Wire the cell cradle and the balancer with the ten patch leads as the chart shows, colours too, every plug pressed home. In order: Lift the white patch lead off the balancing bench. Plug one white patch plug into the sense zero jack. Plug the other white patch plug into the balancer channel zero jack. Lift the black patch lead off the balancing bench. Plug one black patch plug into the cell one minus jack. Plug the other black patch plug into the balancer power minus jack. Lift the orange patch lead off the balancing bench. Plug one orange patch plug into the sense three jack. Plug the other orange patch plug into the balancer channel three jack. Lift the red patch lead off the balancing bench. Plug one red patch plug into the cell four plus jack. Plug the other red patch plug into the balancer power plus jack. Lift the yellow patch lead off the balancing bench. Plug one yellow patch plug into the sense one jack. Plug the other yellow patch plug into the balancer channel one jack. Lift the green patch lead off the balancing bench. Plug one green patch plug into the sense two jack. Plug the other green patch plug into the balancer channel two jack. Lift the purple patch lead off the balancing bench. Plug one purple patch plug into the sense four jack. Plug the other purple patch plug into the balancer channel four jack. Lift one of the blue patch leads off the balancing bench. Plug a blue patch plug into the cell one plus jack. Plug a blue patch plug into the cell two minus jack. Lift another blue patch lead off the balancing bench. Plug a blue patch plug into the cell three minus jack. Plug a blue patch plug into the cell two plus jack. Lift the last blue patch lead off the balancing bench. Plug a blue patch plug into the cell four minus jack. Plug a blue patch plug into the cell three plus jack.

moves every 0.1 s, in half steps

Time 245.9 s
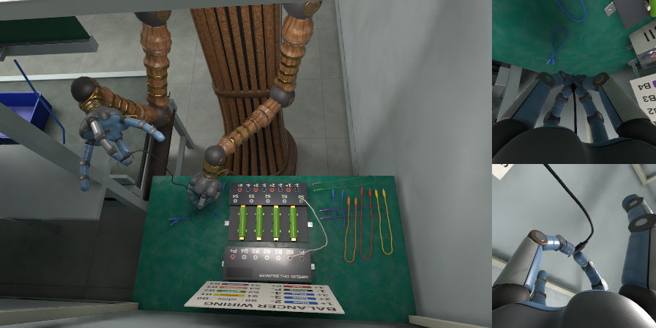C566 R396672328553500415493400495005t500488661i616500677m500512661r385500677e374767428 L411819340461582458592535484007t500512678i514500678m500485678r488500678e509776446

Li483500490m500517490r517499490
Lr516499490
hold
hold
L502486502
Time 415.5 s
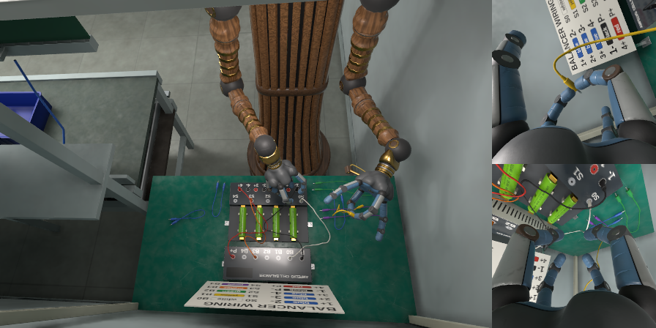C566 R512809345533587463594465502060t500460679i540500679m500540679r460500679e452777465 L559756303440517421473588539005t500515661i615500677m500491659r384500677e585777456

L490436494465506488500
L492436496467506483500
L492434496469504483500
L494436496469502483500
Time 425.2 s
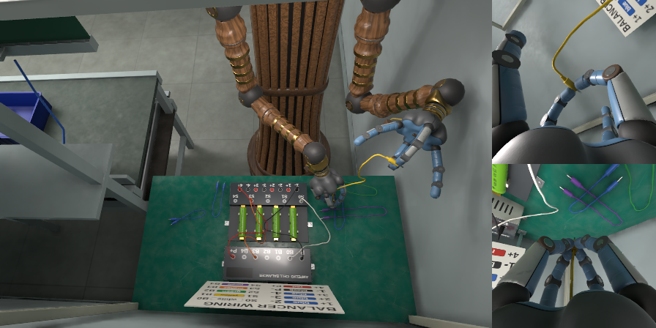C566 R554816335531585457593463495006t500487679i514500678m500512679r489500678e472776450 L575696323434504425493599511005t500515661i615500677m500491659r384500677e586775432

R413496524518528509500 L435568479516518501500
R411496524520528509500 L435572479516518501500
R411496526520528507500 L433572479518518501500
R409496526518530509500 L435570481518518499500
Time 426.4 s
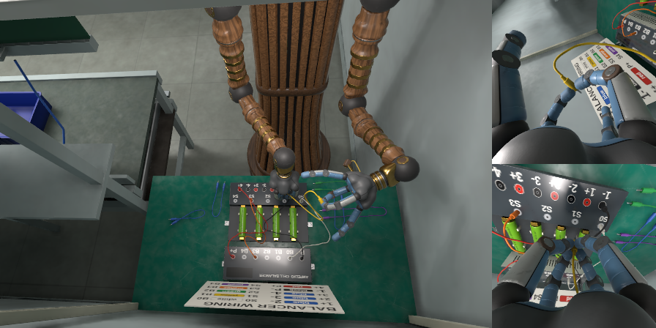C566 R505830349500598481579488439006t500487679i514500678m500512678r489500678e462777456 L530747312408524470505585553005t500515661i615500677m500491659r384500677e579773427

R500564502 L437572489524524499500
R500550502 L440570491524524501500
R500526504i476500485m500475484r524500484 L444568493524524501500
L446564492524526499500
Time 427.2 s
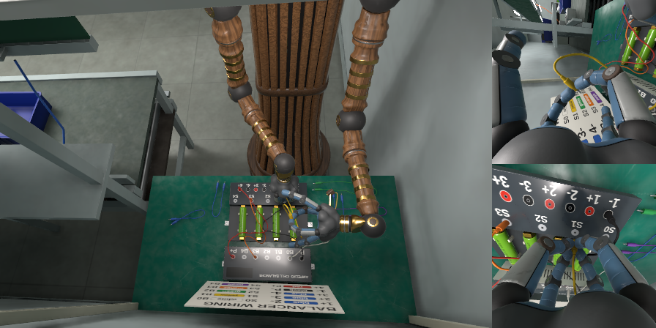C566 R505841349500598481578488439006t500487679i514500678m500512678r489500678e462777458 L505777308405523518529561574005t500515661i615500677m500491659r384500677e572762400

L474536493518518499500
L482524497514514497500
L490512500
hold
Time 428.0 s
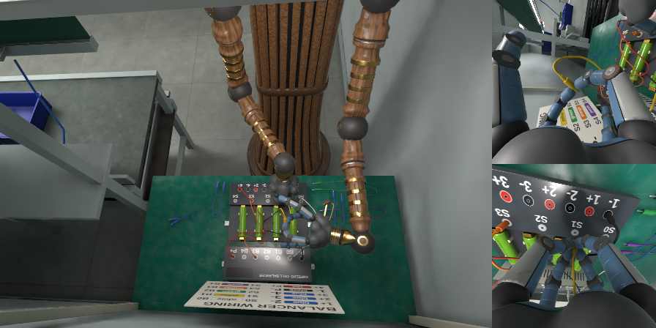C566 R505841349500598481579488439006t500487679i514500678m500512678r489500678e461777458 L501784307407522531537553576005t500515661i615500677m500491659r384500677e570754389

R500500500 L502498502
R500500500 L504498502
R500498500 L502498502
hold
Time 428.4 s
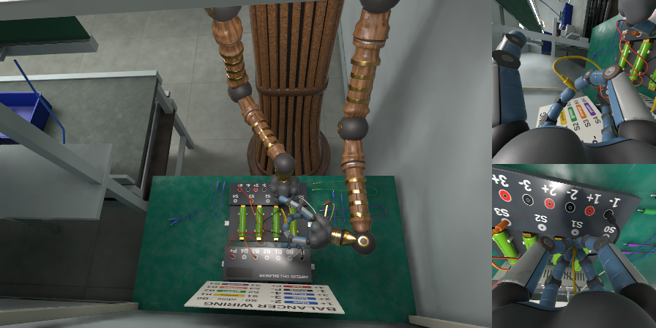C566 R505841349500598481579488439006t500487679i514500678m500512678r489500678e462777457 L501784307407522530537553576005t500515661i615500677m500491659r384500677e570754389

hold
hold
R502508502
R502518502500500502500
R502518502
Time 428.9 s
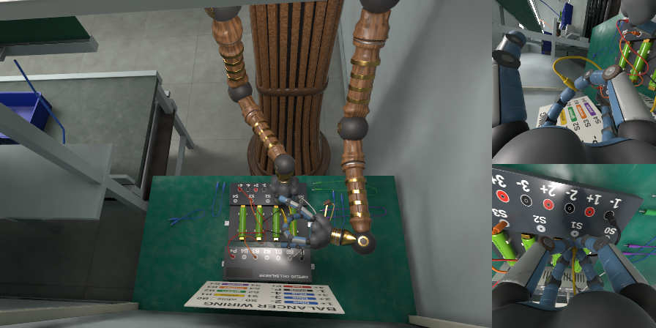C566 R506843349500598481579489439006t500487679i514500678m500512678r489500678e462777457 L501784307407522530537553576005t500515661i615500677m500491659r384500677e570754389

R502514502
R500512502
R500508502
R498506502
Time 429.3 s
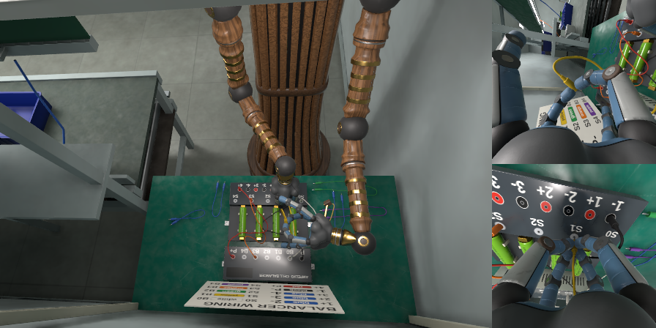C566 R506846349499598481579489439006t500487679i514500678m500512678r489500678e462777457 L501784307407522530537553576005t500515661i615500677m500491659r384500677e570754389

R498506502
hold
R500502502
hold
hold
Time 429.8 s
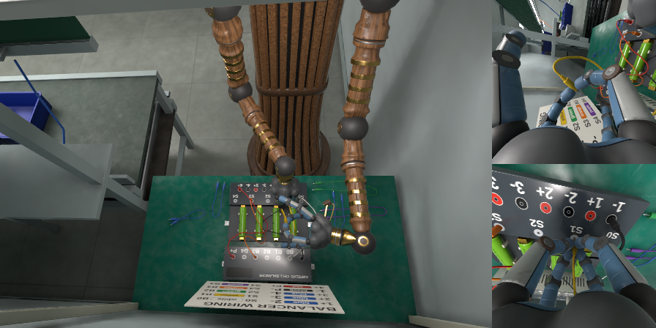C566 R506847349499598481579489439006t500487679i514500678m500512679r489500678e462777457 L501784307407522530537553576005t500515661i615500677m500491659r384500677e570754389

R500506502t500521486i470500479m500470478r529500479
R500510502t500522485i469500478m500468477r531500477
R500512502i468500477
R500512500t500522485
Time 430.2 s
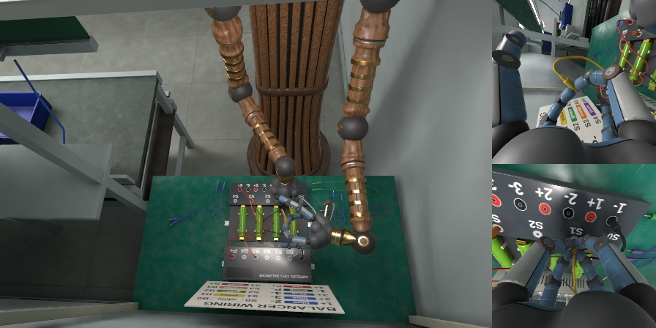C566 R506848349499598481579489439005t500488678i514500678m500512678r489500678e462777457 L501784307407522530537553576005t500515661i615500677m500491659r384500677e570754389

R500516502
R500518502
hold
hold
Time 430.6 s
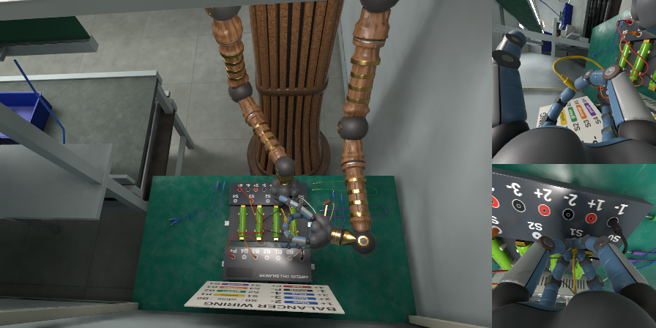C566 R506850349499598481579489439005t500488678i514501678m500512678r489500678e462777457 L501784307407522530537553576005t500515661i615500677m500491659r384500677e570754389

hold
hold
Rt500522486i469499478r530500478
Rt500514490i478499485m500478484r520500485
Rt500498497i497499495m500498495r500500495
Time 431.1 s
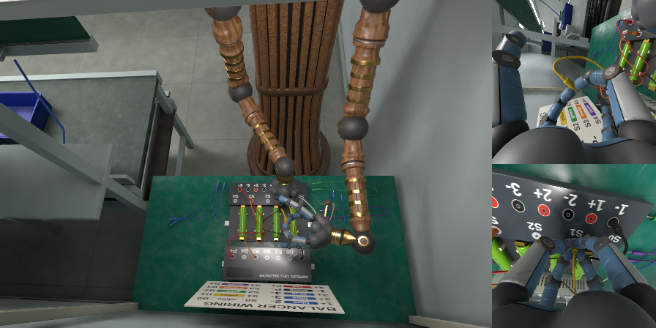C566 R506850349499598481579489439005t500487678i514500678m500512678r489500678e462777457 L501784307407522530537553576005t500515661i615500677m500491659r384500677e570754389

Rt500487500i511500500m500513500r486500500
Rt500486502i513500502m500516502r484501502
Rt500487503i514500504m500517504r483501504
Rt500493502i507500502m500507502r493500502
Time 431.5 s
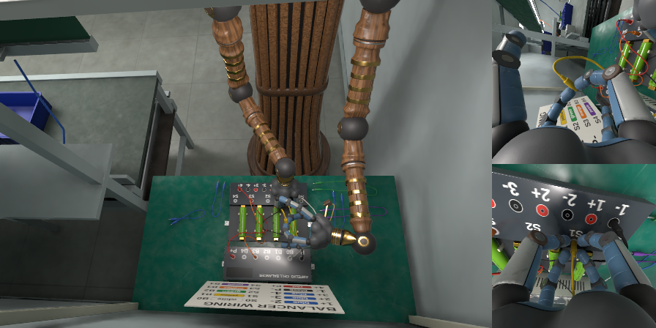C566 R506851349499598481579489439031t500476678i524500678m500526679r474500678e462777457 L502784307407522530537553576005t500515661i615500677m500491659r384500677e570754389

Rt500495501i506500501
Rt500497501i505500501m500499500r502500500
R498498502m500499500
R498494502t500497501i503500501m500498499r501500499
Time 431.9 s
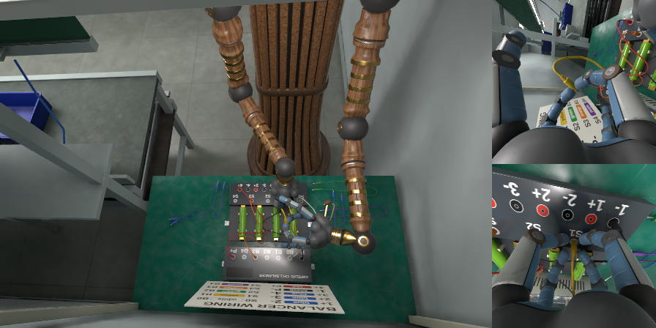C566 R506851349499598481579489439036t500472678i528500678m500527679r473500679e462777457 L501784307407522530537553576005t500515661i615500677m500491659r384500677e570754389

R500490502t500499500m500499499
R500486502m500501500r499500500
R500476502r498500501
R500464504t500497500i503500500m500505501r495500501
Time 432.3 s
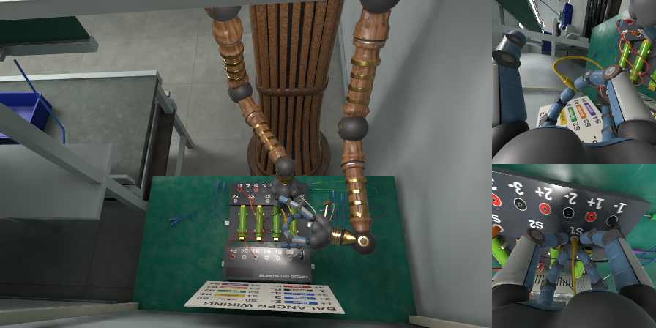C566 R506847349499598481579489439036t500471679i529500679m500527679r473500679e462777457 L501784307407522530537553576005t500515661i615500677m500491659r384500677e570754389

R498452510
R497444520
R494438542t500496500i504500500m500505500r496500500
R491434560500498502500t500502500i497500500m500496500r503500500
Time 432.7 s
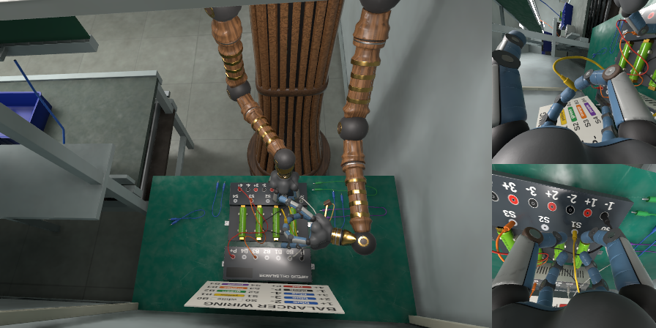C566 R505835354499598481579489439045t500468679i532500679m500532679r468500679e459777461 L502784307407522531537553576005t500515661i615500677m500491659r384500677e570754389

R484434553494490502500t500505500i495500500r505500500
R477440529488482503500t500505500i495500500
R474452499486476503500t500501500i498500499m500497499r502500499
R475462475482472505500t500505498i492500497m500491496r509500496
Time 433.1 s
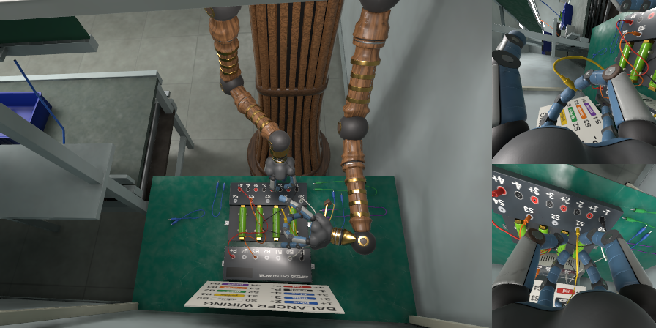C566 R501822360501596473586485451036t500472679i528500679m500527679r473500679e452777469 L501783307407522531537553576005t500515661i615500677m500491659r384500677e570754389

R474466465480470505500t500502500i499500500m500499500r501500500
R474466465480470503500t500503499i496500498m500495498r505500498 L500502502
R474466465478472503500t500506497i491500496m500491496r509500496 L490516504m498514489
R474466467478472503500t500499501i502500501m500503501r497500501 L478534505500502502500
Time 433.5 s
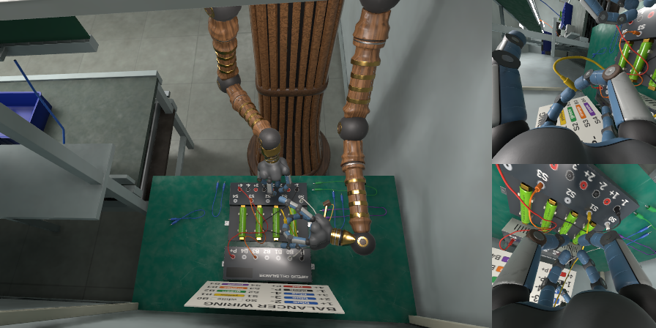C566 R495814351506591459595482474025t500476677i523500676m500521676r479500676e448776471 L501785307407522530537553576005t500515661i615500677m500491659r384500677e570754389

R472466467478470503500 L468552505
R472466465478470503500 L464562504502500502500
R472466465478472503500 L468556503
R474466465478472503500i501500501e482498503 L476542503500500500500
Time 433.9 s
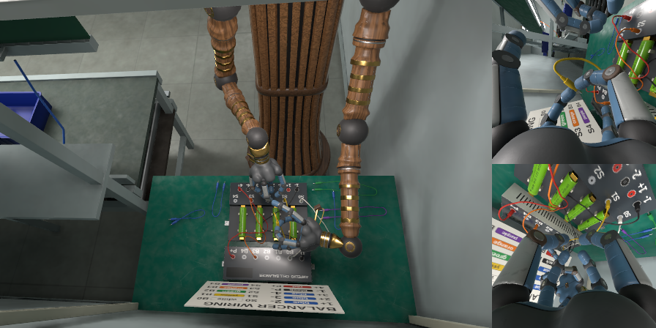C566 R489806342514584448599483500033t500474679i526500678m500526679r474500678e445775474 L493798307407519532537553576005t500515661i615500677m500491659r384500677e568749383

R474466467478472503500 L488522503
R474466467478470503500
R474464465478470503500
R474464465480472503500
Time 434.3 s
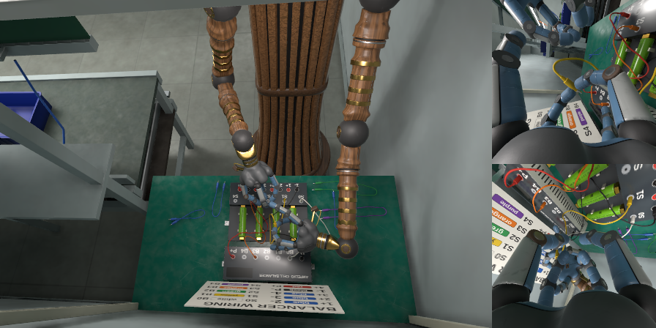C566 R484799334525576440596488525033t500473679i527500679m500526679r473500678e443775474 L491801307407519532537553576005t500515661i615500677m500491659r384500677e567747380

R474466465480472503500
R476468465478472503500
R490466462480474503500
R508464464482476503500
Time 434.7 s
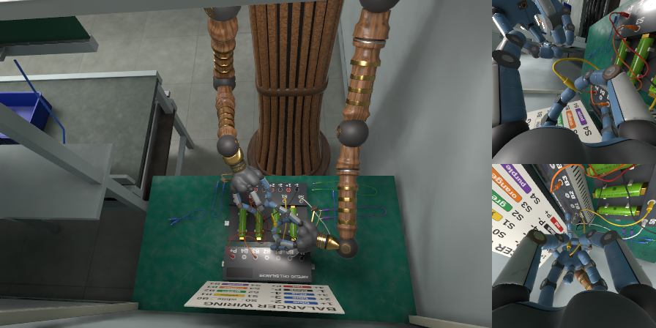C566 R479791325537567436588496547033t500473679i527500679m500526679r473500678e445776469 L491801307407519532537553576005t500515661i615500677m500491659r384500677e567747381

R531474473490486502500
R541484482496496500500
R530490493
hold
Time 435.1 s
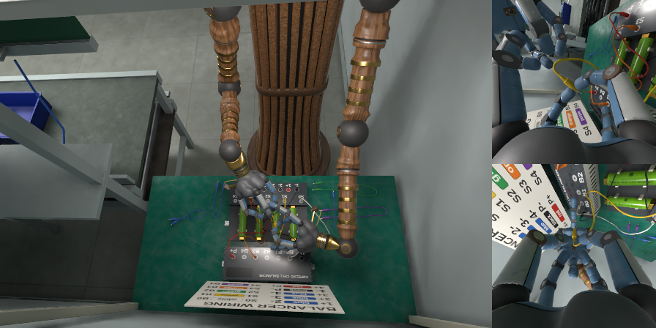C566 R486787320541564435585498553033t500473679i527500679m500526679r473500678e450777464 L491801307407519532537553576005t500515661i615500677m500491659r384500677e567747381

hold
hold
L500498504
hold
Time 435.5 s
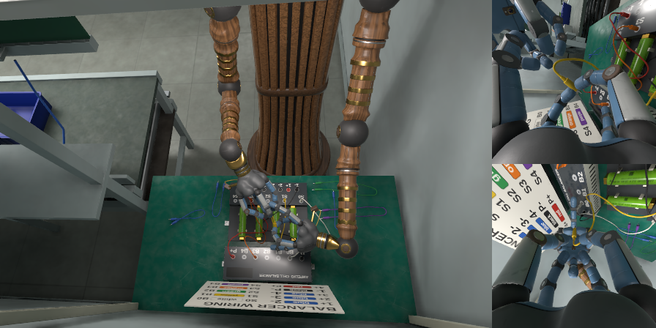C566 R486787320541564435585498552033t500473679i527500679m500526679r473500678e450777464 L491801307407519532537553576005t500515661i615500677m500491659r384500677e567747381

L502496506
R504498504
L502498506
hold
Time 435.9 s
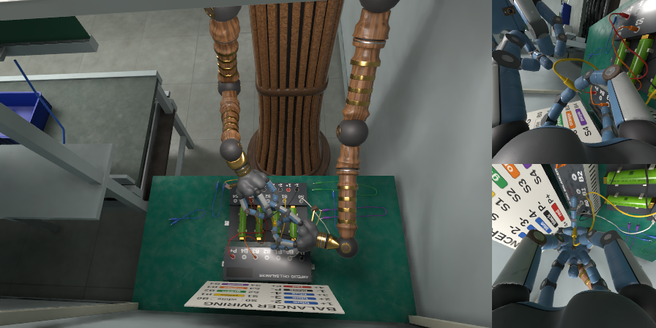C566 R486787320541564435585498552033t500473679i527500679m500526679r473500678e449777464 L491801308407519532537553576005t500515661i615500677m500491659r384500677e567748382

hold
hold
R510508492504504506500
R519518481509508512500
R527522473513510513500
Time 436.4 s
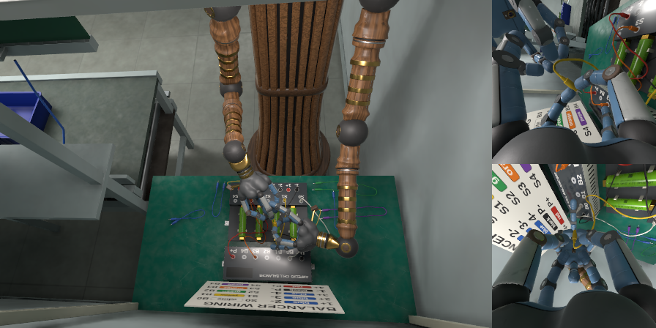C566 R488789318537568436587500550033t500473679i527500679m500526679r473500678e453777461 L491801308407519532537553576005t500515661i615500677m500491659r384500677e567748381

R527524471515510513500
R521522477511506512500
R515516485504504508500
R510514490
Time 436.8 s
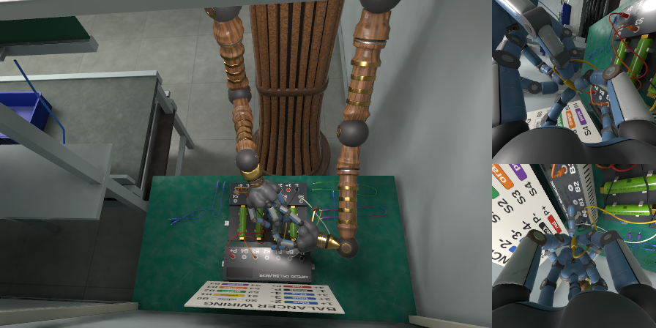C566 R492795312528575440589503546033t500473679i527500679m500526679r473500678e462777453 L492801307407519532537553576005t500515661i615500677m500491659r384500677e567748382

R506514492
R502508496
hold
hold
